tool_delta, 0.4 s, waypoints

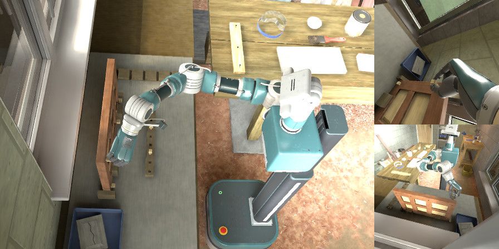R -120 1295 584, -44 90 1, -1 0 -100, 3, tips 16 33 124, 16 57 126, 6 44 67, -9 40 59, -19 36 58. Base. Camera 1615, 8 86 50, 100 -10 0

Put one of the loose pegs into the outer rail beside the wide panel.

R494500505500500500497t503529488i505472486m500500500r500500500l501501500 B500500500
